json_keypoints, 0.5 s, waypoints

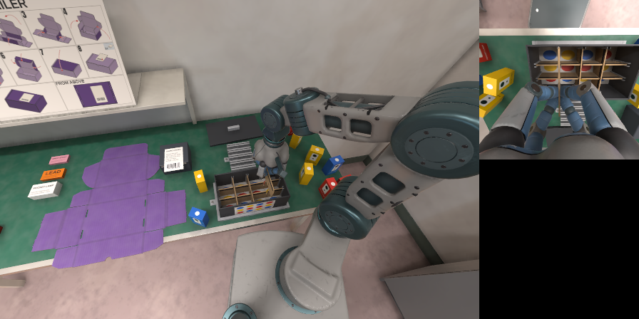R 374 115 155, 0 0 -100, 47 88 0, 4, tips 0 -11 156, 12 0 156, 0 12 156, -11 0 157. Base. Head 6 56. Camera 11 171 742, 56 6 -83, 11 -99 0
{"arm": {"points": [374.0, 114.8, 274.9, 367.9, 104.1, 155.0, 379.1, 125.3, 154.9], "thumb": [0.0, -10.8, 156.3], "index": [11.8, 0.0, 156.3], "middle": [0.0, 12.1, 155.9], "ring": [-10.7, 0.0, 156.8]}, "base": [0.0, 0.0, 0.000], "head": [0.113, 0.976]}

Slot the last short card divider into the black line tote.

{"arm": {"points": [374.1, 114.8, 215.8, 369.0, 105.9, 95.9, 378.3, 123.6, 95.8], "thumb": [0.0, 5.1, 146.5], "index": [-12.5, 0.0, 140.3], "middle": [0.0, -11.5, 140.7], "ring": [14.8, 0.0, 139.7]}}
